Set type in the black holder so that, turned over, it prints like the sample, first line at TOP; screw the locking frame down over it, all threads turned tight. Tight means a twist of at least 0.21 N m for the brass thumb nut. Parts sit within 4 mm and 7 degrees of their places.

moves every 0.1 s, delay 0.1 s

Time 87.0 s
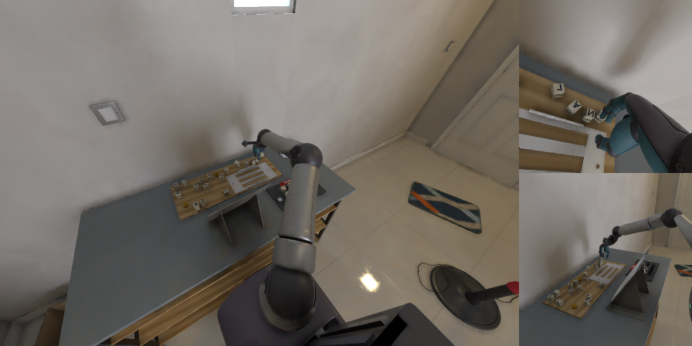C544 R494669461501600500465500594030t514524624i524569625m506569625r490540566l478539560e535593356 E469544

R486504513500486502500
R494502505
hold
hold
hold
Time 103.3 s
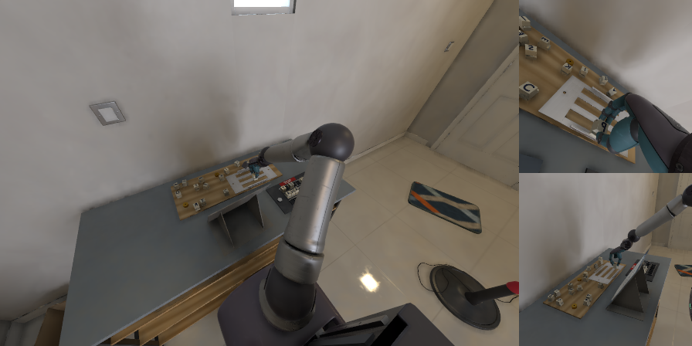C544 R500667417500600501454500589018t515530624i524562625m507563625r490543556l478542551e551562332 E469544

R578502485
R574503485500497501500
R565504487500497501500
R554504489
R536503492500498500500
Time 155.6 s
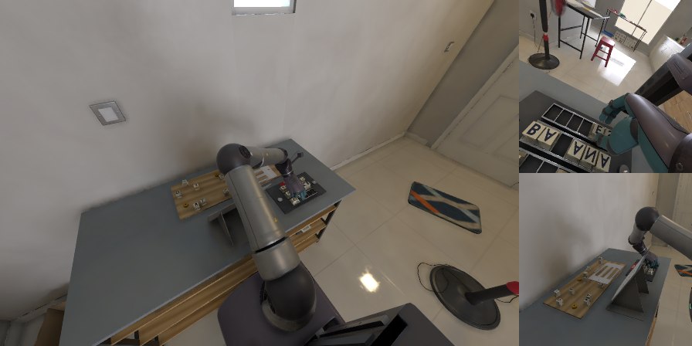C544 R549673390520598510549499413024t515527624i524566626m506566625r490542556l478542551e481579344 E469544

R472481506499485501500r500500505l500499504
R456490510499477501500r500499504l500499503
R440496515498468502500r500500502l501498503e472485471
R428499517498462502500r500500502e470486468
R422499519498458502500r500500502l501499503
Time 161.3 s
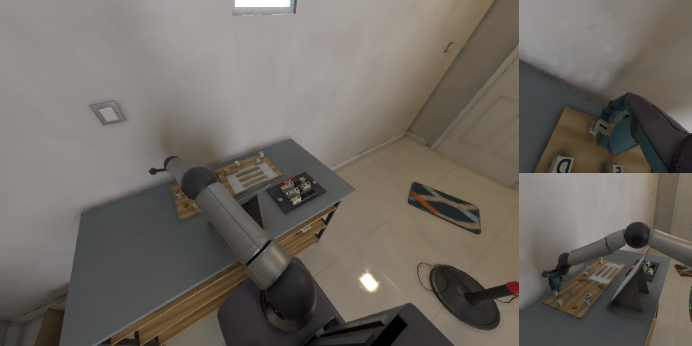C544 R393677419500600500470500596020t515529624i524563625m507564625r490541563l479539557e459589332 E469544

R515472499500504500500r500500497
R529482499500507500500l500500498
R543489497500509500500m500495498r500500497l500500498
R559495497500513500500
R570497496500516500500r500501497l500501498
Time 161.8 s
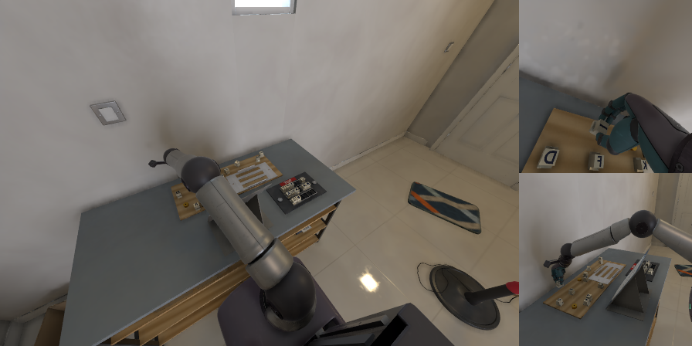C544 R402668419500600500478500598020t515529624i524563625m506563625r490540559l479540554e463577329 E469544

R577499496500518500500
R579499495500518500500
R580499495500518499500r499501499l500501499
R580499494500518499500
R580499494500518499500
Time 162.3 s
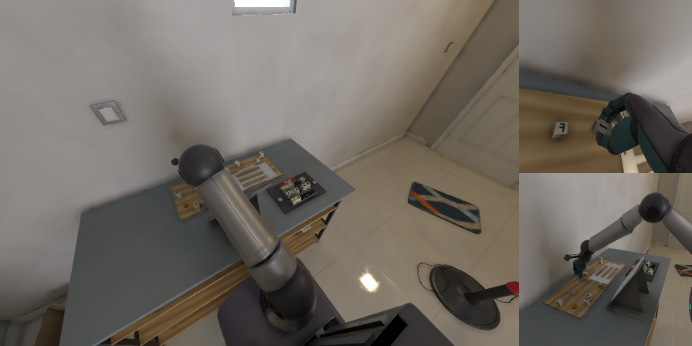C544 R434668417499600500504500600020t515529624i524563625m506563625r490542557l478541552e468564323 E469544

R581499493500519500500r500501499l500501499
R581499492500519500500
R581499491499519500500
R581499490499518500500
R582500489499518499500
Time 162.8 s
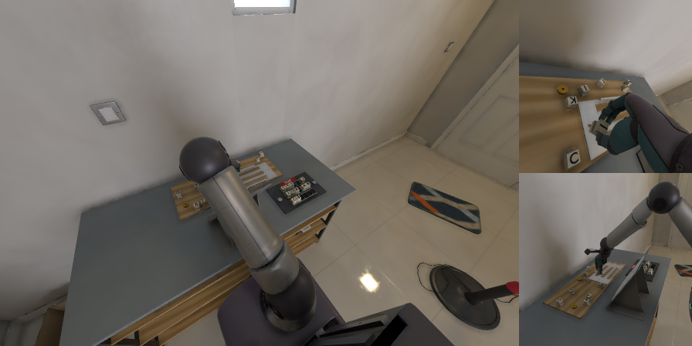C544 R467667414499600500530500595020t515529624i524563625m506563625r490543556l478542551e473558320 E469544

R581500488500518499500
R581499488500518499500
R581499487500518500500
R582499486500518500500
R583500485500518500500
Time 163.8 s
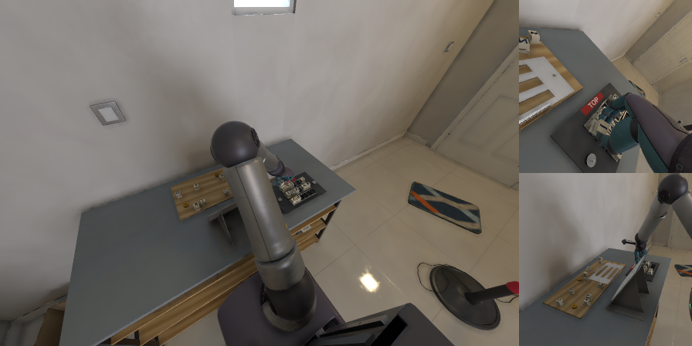C544 R536668403500600500574500567020t515529624i524563625m506563625r490543556l478542551e491553327 E469544

R569504485500516500500
R557504487500513500500
R538503491500508500500
R523503494500505500500
R510504497
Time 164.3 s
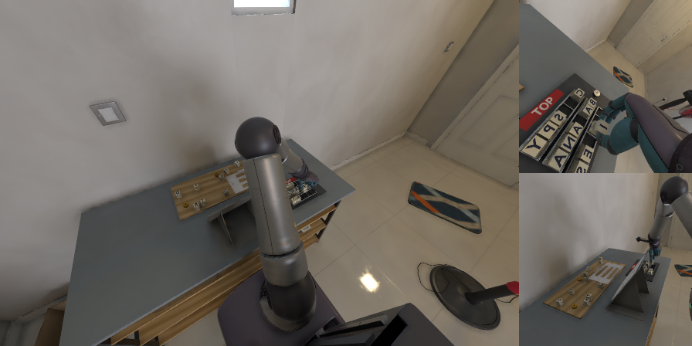C544 R560670398500600500586500552020t515529624i524563625m506563625r490543556l478542551e500555332 E469544

R504507498
R501507499
R501506499
R500504499
R500502499
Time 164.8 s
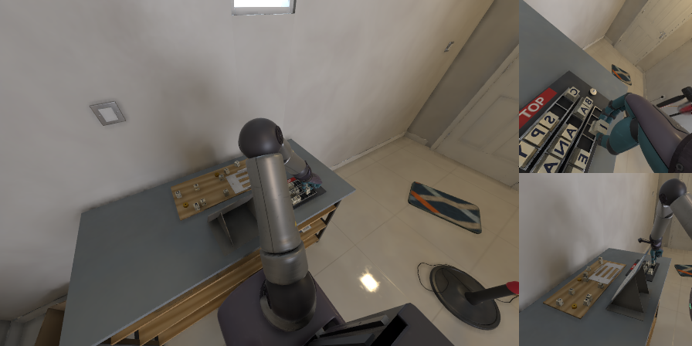C544 R562672397500600500586500551020t515529624i524563625m506563625r490543556l478542551e500557335 E469544

R500501499
hold
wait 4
R499499499
hold
hold
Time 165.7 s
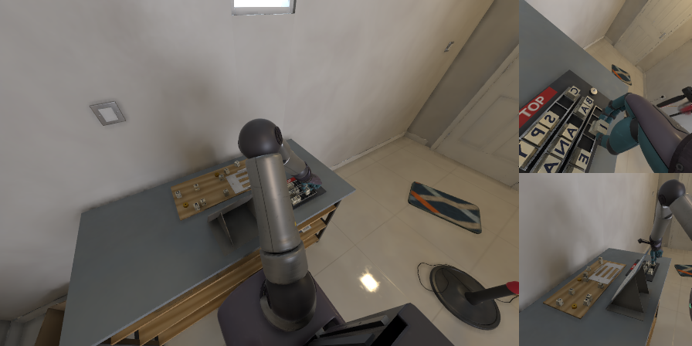C544 R562673397500600500586500551020t515529624i524563625m506563625r490543556l478542551e500557335 E469544

hold
R500504500
R500509500501501500500
R500513500
R500513499
R501512499
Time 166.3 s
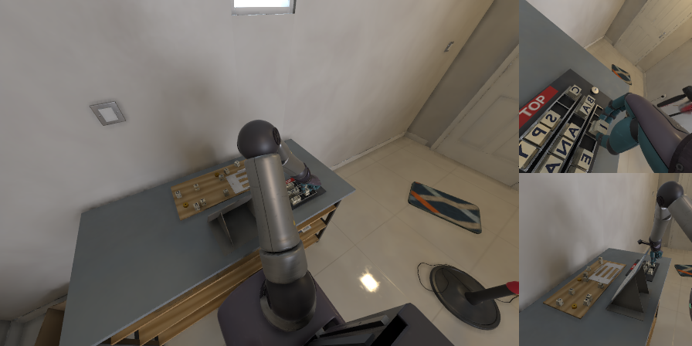C544 R562676397500600500587500550020t515529624i524563625m506563625r490543556l478542551e498560337 E469544

R501510499
R501509499
R500508499
R500508499
R500507499
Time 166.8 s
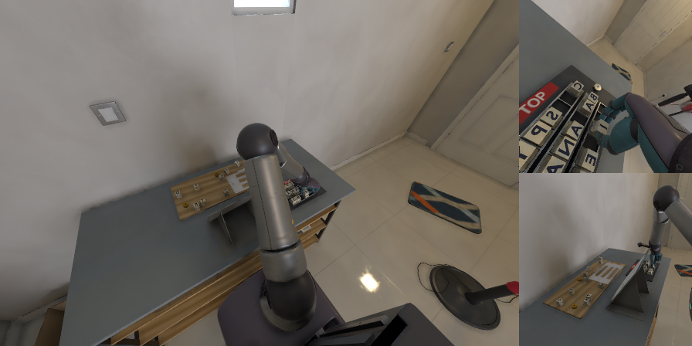C544 R562680397500600501587500550020t515529624i524563625m506563625r490543556l478542551e498563340 E469544

R500505499
hold
hold
hold
R500499499t501509498i499495499m500497499
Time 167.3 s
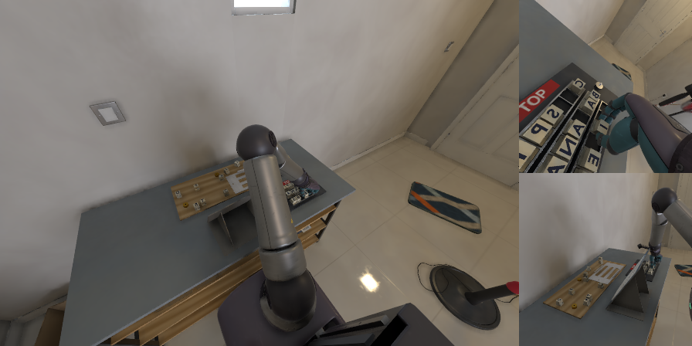C544 R562682397500600501587500550020t515529624i524563625m506563625r490543556l478542551e497564340 E469544

R500498499t500503500i500498500m500499500
R500493499t500499500i500501500m500501500
R500487499t500497500i500503500m500503500
R500476499t500496500i500504500m500504500
R500467500i500503500
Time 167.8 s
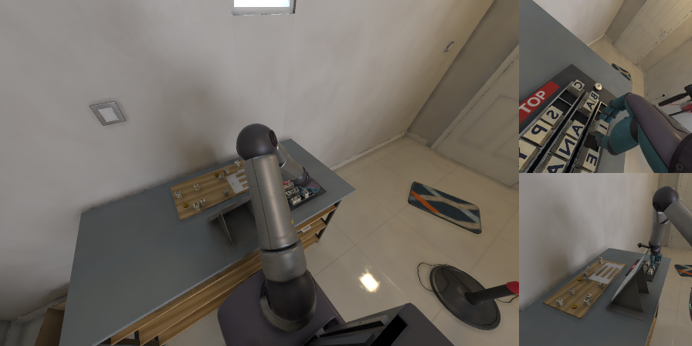C544 R562678397500600501587500550026t514526624i524566626m506566625r490543556l478542551e498561338 E469544

R500463500t500499500i500503500r500499502l500499502
R500465499m500501500r500499504
R500474499m500501500r500497505l501498505
R500483499r500499506l501497504
R501491499l501498505
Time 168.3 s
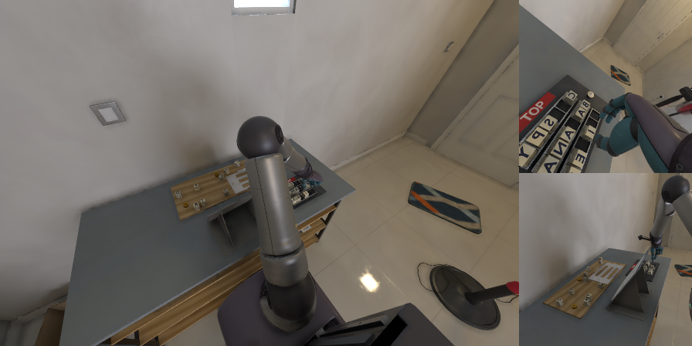C544 R562666397500600501587500550029t514525624i524569626m506569625r490540561l479540555e500553331 E469544

Rt501500500r500500504l500499504
hold
Rr500500502
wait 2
B500496500
B501484500
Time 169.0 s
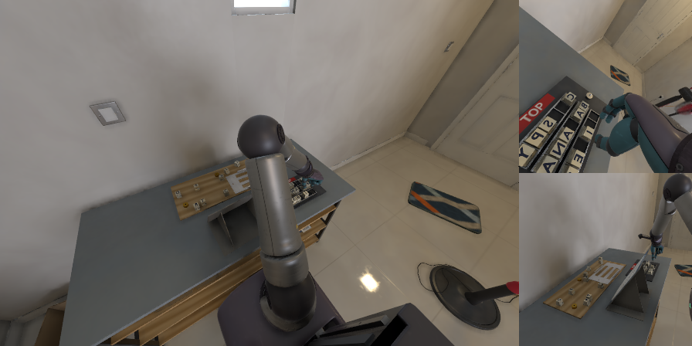C544 R562665397500600501587500550030t515525624i524569626m506569625r490540566l478539559e501552330 E469544

R501500500 B501468500
B501454499
R503501501 B500448499
B500449499
B500458499
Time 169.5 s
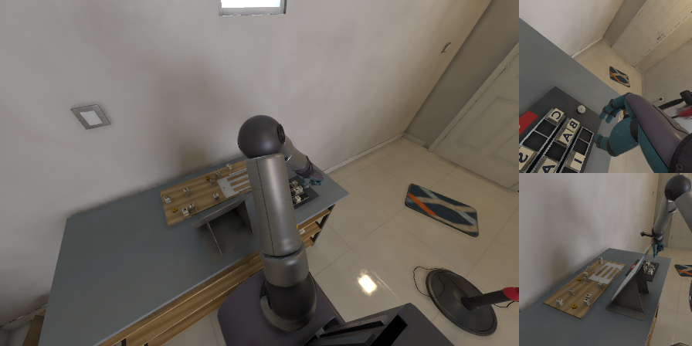C544 R562665397500600501587500550030t515525624i524569626m506569625r490540566l478539559e502553331 E469544

B501473499
hold
hold
hold
hold
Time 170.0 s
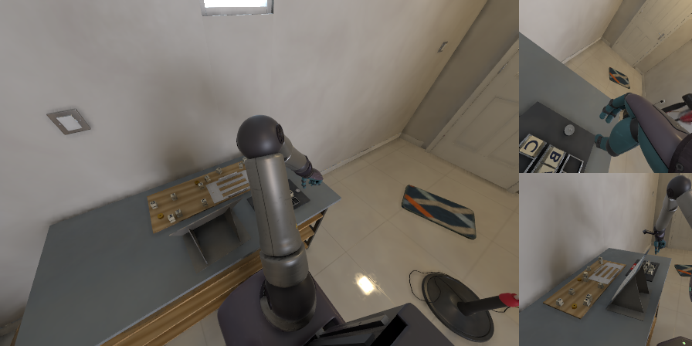C544 R561665397500600501587500550030t515525624i524569626m506569625r490540566l478539559e500552330 E469544

hold
hold
hold
R494499499500499500500
R485499498500498500500
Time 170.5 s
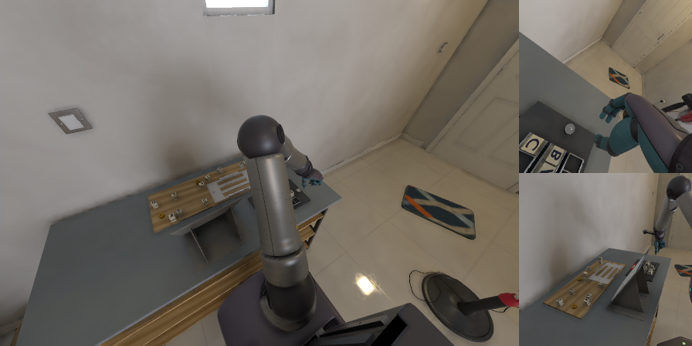C544 R562665397500600501587500550030t515525624i524569626m506569625r490540566l478539559e500553330 E469544

R469499496499496500500
R453499495499493499500
R436498493499489499500
R423498490498486499500
R416497488498484499500
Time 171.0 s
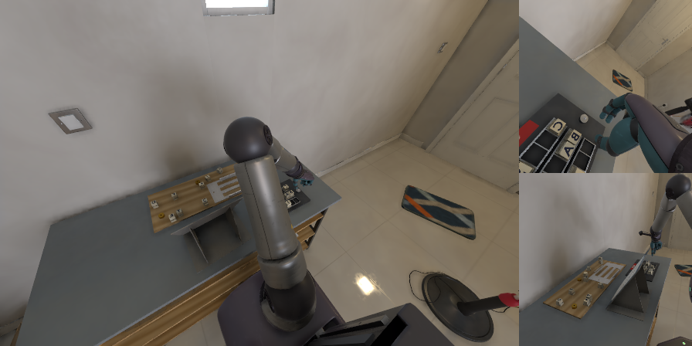C544 R545665396501600500582500558030t515525624i524569626m506569625r490540566l478539559e488551323 E469544

R414497487498482499500
R414498486499481499500
R415498485499480499500
R415498484499479499500e479495465
R415498483499478499500
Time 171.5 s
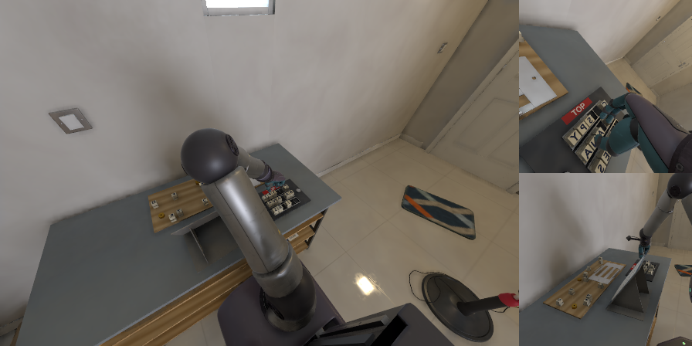C544 R509664391503600498563499577030t515525624i524569626m506569625r490540566l478539559e474549307 E469544

R415498482499478500500
R414499481499477500500
R415499481499477500500
R416500480500476500500
R416501479500475501500
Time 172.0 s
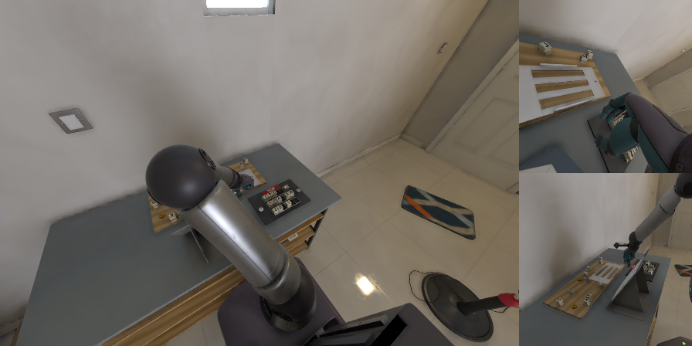C544 R473663383505600498535500594030t515525624i524569626m506569625r490540566l478539559e469549295 E469544

R416502478500474502500
R416503478500474502500
R417504477500473502500
R417506477500473502500
R418508476500472502500
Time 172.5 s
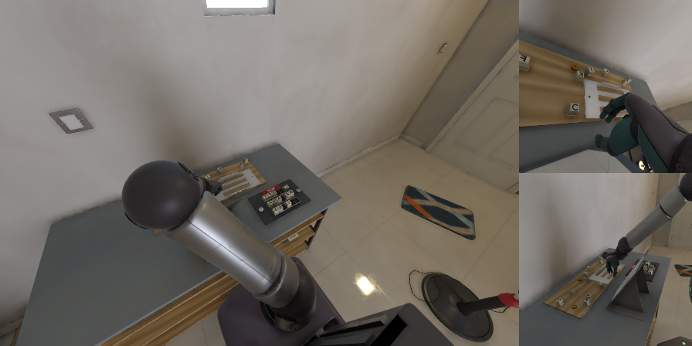C544 R437665375504600500498500600030t515525624i524569626m506569625r490540566l478539559e464551290 E469544

R420510476500472503500
R423511477499473503500
R433510480499476503500
R446509484499480502500
R463506488500486502500
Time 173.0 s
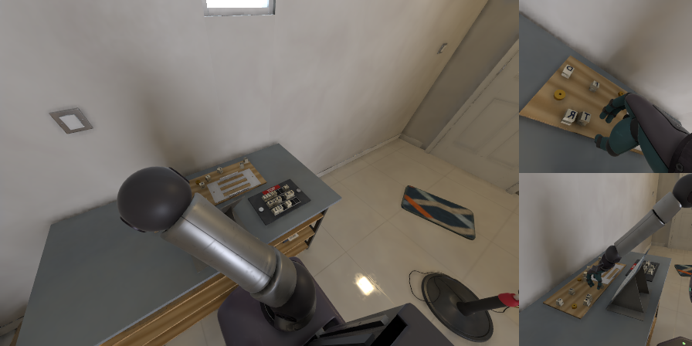C544 R404669365502600500460500592030t515525624i524569626m506569625r490540566l478539559e459556294 E469544

R479504493500491502500
R491501496
hold
hold
hold
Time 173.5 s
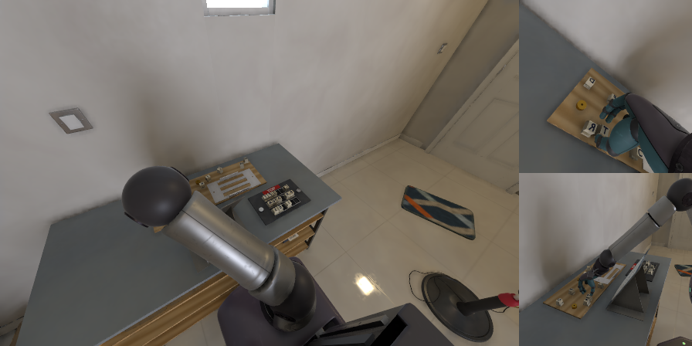C544 R396671363500600500451500587030t515525624i524569626m506569625r490540566l478539559e458558296 E469544

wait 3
R502499500
R503499500
hold
R502499500
hold
hold
R498508501500499500500
R495518502500498500500
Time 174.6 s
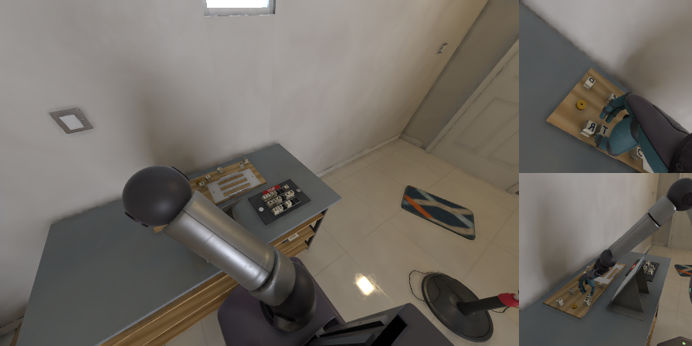C544 R397671363500600500451500587030t515525624i524569626m506569625r490540566l478539559e458558296 E469544

R494526502
R495527501500498500500
R498522500
R500515500
R500507500
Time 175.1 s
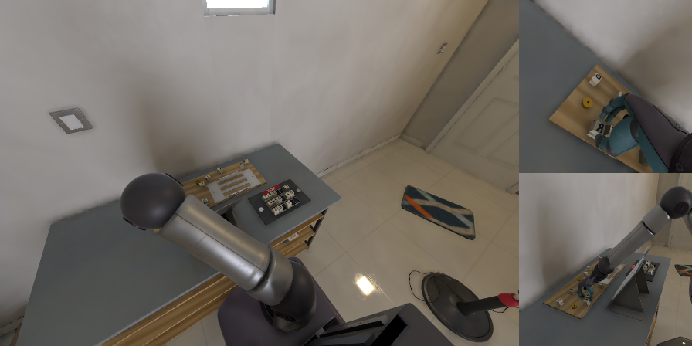C544 R395681364500600500449500586030t515525624i524569626m506569625r490540566l478539559e452565297 E469544

hold
hold
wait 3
R501500500t500505500i500494500m500495500
hold
R501501500i500494500m500495500
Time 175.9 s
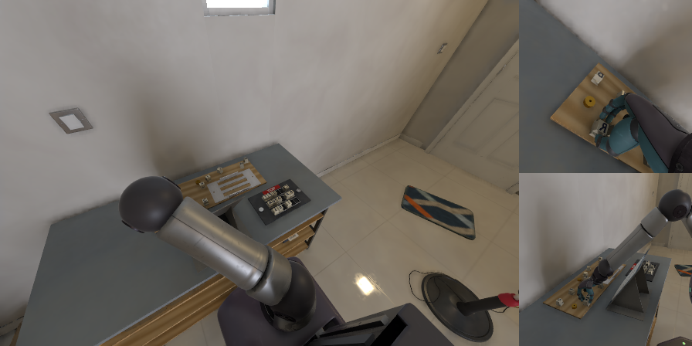C544 R394682364500600500449500586025t515527624i524566626m506567625r490540566l478539559e452565297 E469544

Rt500504500i500494500m500495500
Rt500499500i500499500m500495500
R502498499t500501499i500498499m500499499
R502491499t500507498i499497499m500499499r500500499l501500499
R501482499t501513496i499494498m500497498r500500497l501500497
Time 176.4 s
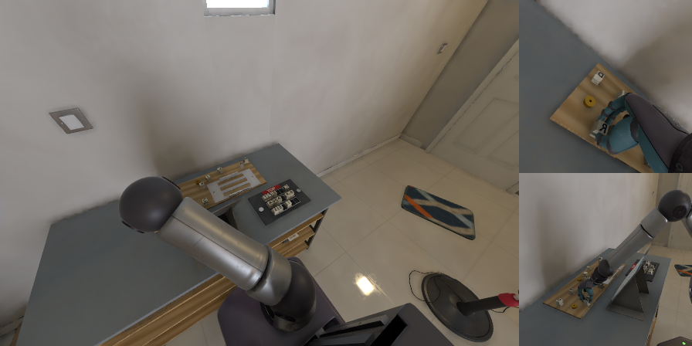C544 R395682364500600500449500586020t515527624i524562626m506562625r490540566l478539559e452565297 E469544

R501471500t501514496i499494498m500495498e519482507
R502466500t501513497i499493498r500500497e523479508
R507467502t501512497r500500497l501501497e524479507
R514472504e522481505
R528482508m499494498r500500497e522482506
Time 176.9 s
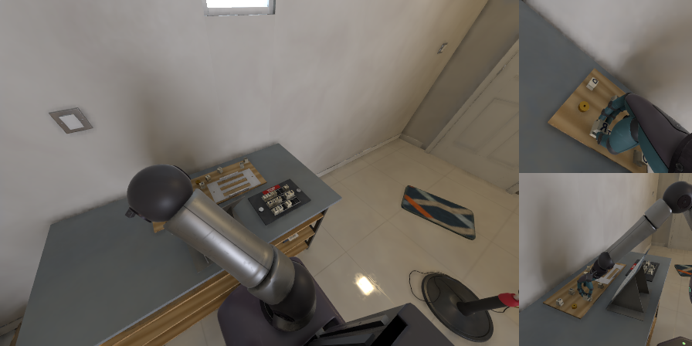C544 R395671364500600500449500586018t515530624i524562626m507563625r490540561l479539555e460557299 E469544

R542489513r500500497l500500498e523483508
R558495517499500500500e527482511
R569498521e532482515
R576499523r500501498l500501499e537483518
R579500523e541484522
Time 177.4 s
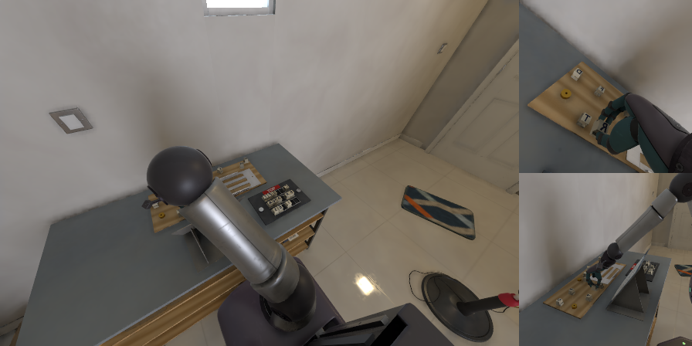C544 R416668370500600500449500586018t515530624i524562626m506563625r490540558l479540553e472549304 E469544

R579499523
R579499523r499501499l500501499
R578499523
R577499523
R574499522t502512497r500502499
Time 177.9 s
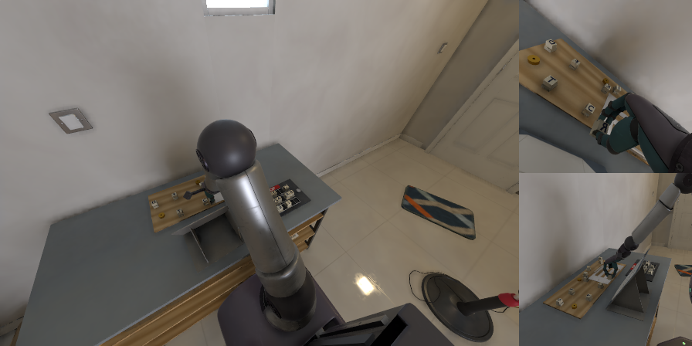C544 R448668380500600500449500586018t515530624i524562626m506563625r490542556l478541551e494544315 E469544

R572499521e564499521
R567499520e566502518
R564500519e571506516
R563500518e581511513
R561500518e586517510
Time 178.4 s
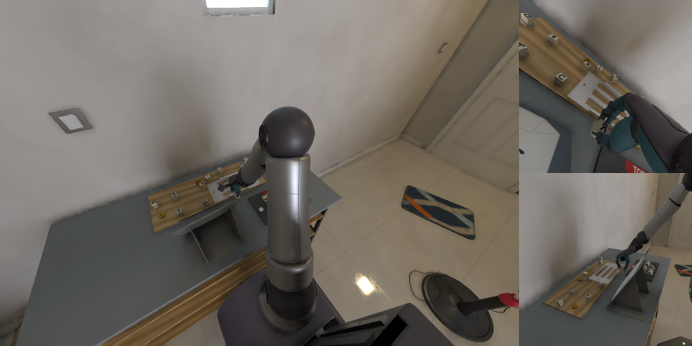C544 R476668389500600499448501586018t515530624i524562626m506562625r490543556l478541551e522545322 E469544

R561499518e587522503
R563499519e588528497
R569499520e591536491
R573500522e591544486
R576502522e585550481
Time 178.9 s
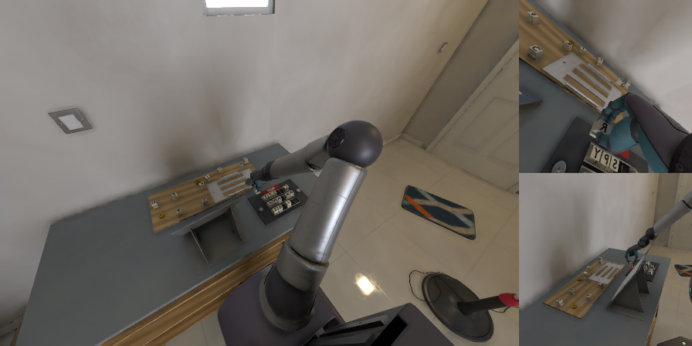C544 R502668397500600499448501586018t516530624i524562626m506562625r490543556l478541551e559557321 E469544

R571503521501501501500e571549480
R562504518e554543482
R547504513e536533487
R530504508e521522492
R516504504e510512497
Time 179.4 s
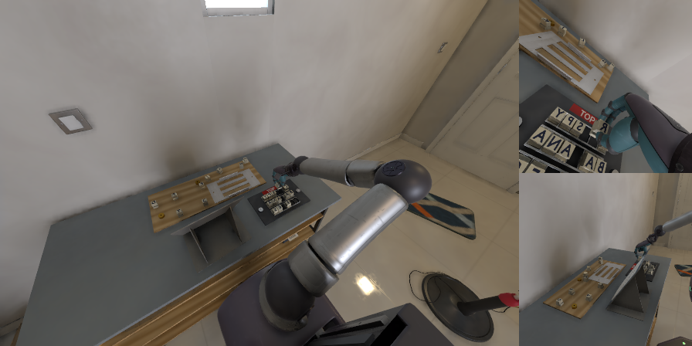C544 R528670405499600500449500586018t516530624i524562626m506562625r490543556l478541551e581574315 E469544

R506505501e503506501
R502506500500500499500e501504503
R500507499e500503503
R499505499
R500503499
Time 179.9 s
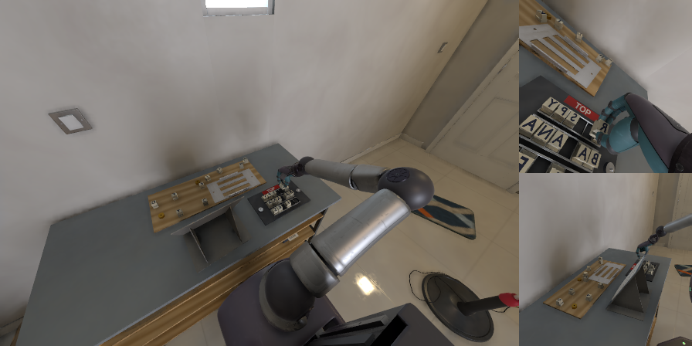C544 R531672406500600500449500586018t516530624i524562626m506562625r490543556l478541551e582576315 E469544

R499502499
Rt500512497m500495498
hold
hold
hold
